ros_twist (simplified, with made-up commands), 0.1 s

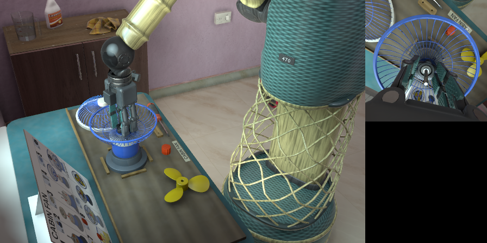R 778 -197 152, 0 -1 -100, 8 100 -1, 42. Camera 1383 552 864, -61 -53 -59, -66 75 2

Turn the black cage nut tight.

twist: {linear: {x: 0.001, y: 0.002, z: 0.000}, angular: {x: 0.00, y: 0.00, z: 0.00}}
gripper: {position: 0.032}
